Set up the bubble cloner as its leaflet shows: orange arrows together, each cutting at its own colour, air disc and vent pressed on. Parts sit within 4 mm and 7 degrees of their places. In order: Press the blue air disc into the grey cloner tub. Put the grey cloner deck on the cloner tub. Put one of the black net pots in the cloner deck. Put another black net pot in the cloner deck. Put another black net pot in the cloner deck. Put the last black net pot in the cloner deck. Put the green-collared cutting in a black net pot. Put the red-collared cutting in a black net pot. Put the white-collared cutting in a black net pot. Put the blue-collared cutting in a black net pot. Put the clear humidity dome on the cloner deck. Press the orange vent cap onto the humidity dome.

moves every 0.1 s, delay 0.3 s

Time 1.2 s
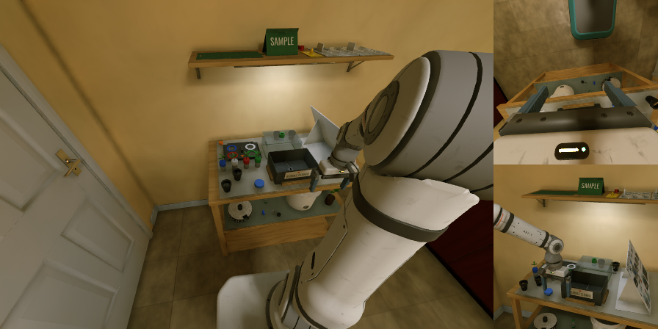C542 R577623356499600499400499491110e541514286

hold
B501500497
B502500488
B504500473
R501500500 B506500456
B508499439
B510499423
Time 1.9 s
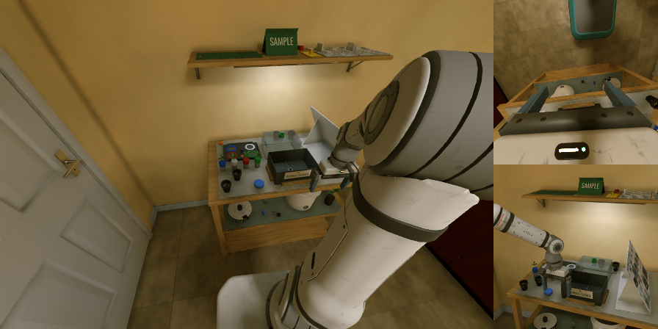C542 R577623356499600499400499491110e541515286

R501500500 B512499410
B513498400
B513498392
R500500499 B513497386
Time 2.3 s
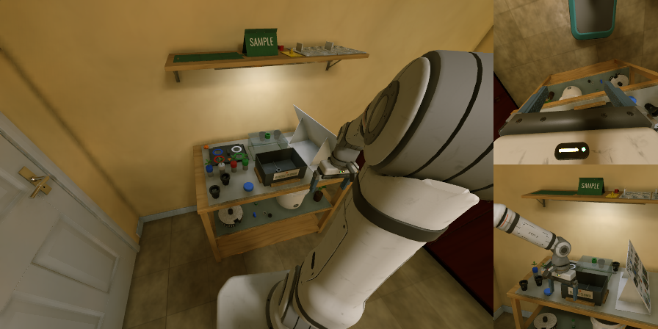C542 R577622356499600499400499491110e542515286

R500500498500501500500 B514495386
R502501501 B514495389
B511496393
B512493404
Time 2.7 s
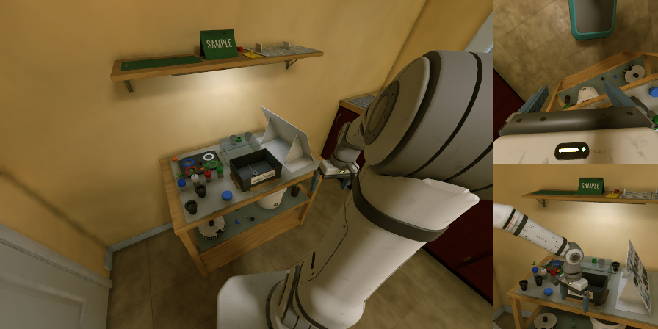C542 R577623355499600499400499492110e540515285

B511491420
R501501503 B507493434
R496498497 B504492448
B504490466
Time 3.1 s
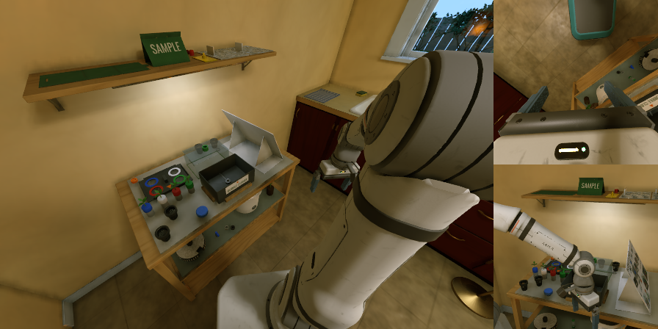C543 R577623355499600499400499492110e541515285

R502502502500499500500
R499500500 B504490494
R497499499 B508490511
B515490531
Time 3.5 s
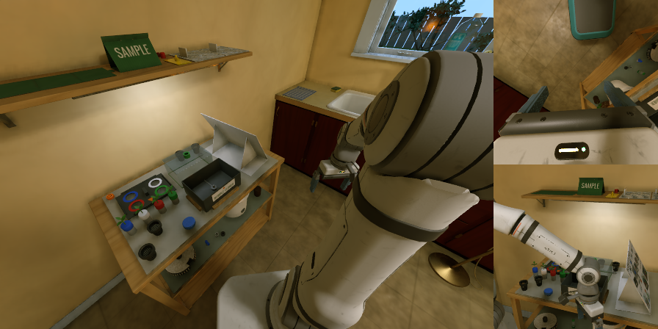C542 R577623356499600499400499492110e541515285

R499501503 B521491553
B526492578
R499500500 B530494600
R499500501 B534496617
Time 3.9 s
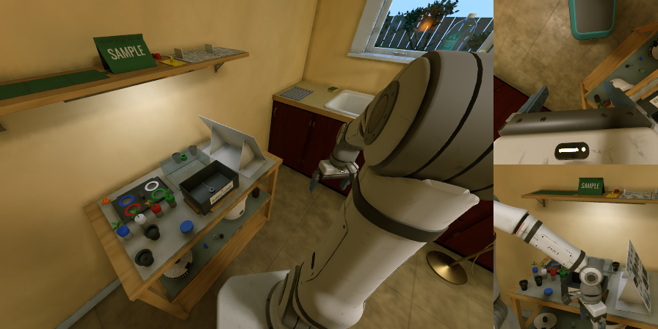C542 R577623356499600499400499491110e541515285

R498500501 B537498629
R498500501500499500500 B539499637
B541502643
B542504641
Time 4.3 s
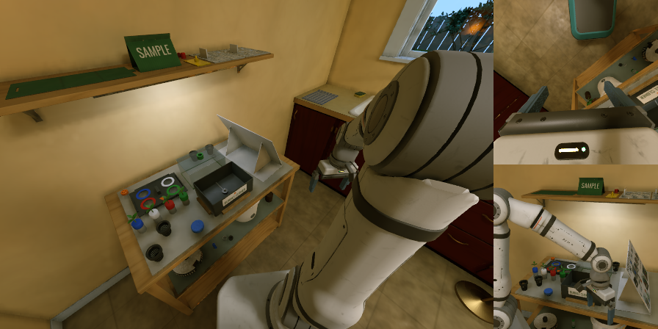C542 R576623356499600499400499491110e542515285

B539503636
B535504626
B533509606
B528509586
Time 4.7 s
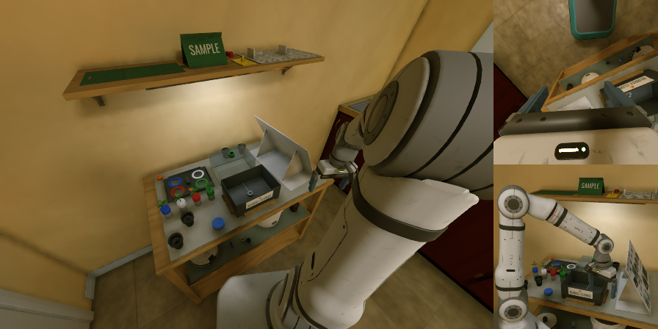C542 R576623356500600499400499491110e542514285

R500500500 B518507567
B514511540
R499500500500501500500 B507513516
R499500500
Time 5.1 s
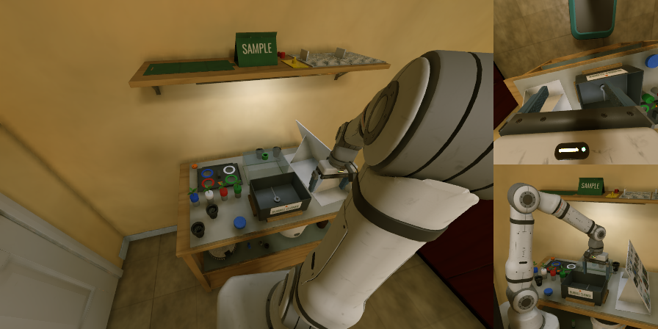C542 R576623356499600499400499491110e540515286

R505499496
R502499498
hold
hold
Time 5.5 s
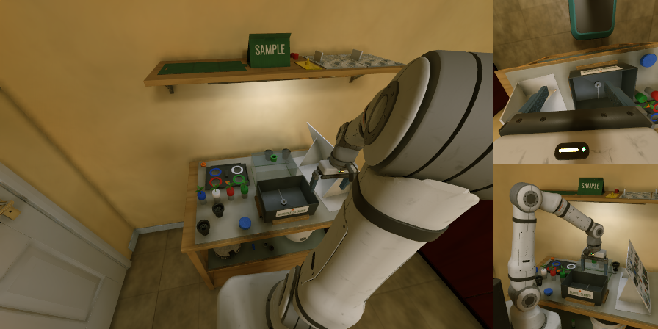C542 R577622356499600499400499491110e541514286

hold
hold
hold
hold
